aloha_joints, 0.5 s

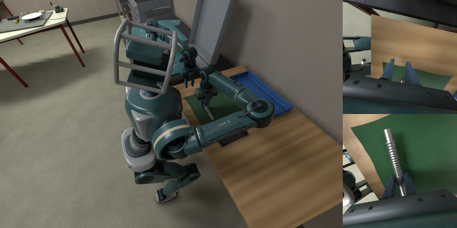R joints 108 13 -92 113 108 -86 14, 312 18 39, 0 -1 -100, 100 -8 0, 22. L joints 142 52 -124 135 -61 78 -22, 297 192 58, -1 0 -100, 100 -5 -1, 30. Torso joints 244. Base. Camera -44 -518 710, 18 62 -76, 93 -36 -7
[2.477, 0.910, -2.160, 2.357, -1.063, 1.355, -0.392, 0.27, 1.893, 0.227, -1.601, 1.977, 1.878, -1.493, 0.243, 0.20, 0.244, 0.000, 0.000, 0.000]

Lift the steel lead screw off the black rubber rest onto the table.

[2.477, 0.910, -2.160, 2.358, -1.064, 1.355, -0.391, 0.27, 1.860, 0.225, -1.622, 1.993, 1.836, -1.475, 0.198, 0.00, 0.244, 0.000, 0.000, 0.000]
